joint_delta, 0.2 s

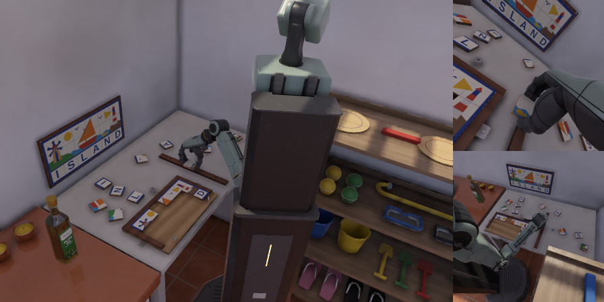R joints -31 -2 122 18 -87 -26, 417 290 70, 0 0 -100, 49 87 0, 51, tips 19 20 149, 31 90 150, 8 90 150, -14 52 67. Torso joints 635. Base. Camera -948 225 1145, 81 -6 -59, -1 -100 8

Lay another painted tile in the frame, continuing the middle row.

R497496507497499503485t501513498i499493499m500493498r500500500 B481500500
